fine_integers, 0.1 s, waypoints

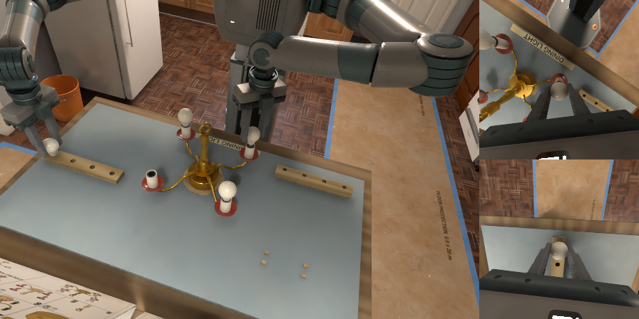R 636 -423 64, 0 0 -100, -100 8 0, 42. L 444 108 141, 0 0 -100, -67 75 0, 42. Base. Camera 1111 212 757, -67 -13 -73, -30 95 10
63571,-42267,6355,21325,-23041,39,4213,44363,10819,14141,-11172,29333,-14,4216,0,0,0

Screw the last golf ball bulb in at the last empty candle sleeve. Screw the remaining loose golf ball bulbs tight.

63553,-42275,6815,21265,-23085,37,3505,44330,10878,14151,-5950,30828,-16,3507,-32,6,1
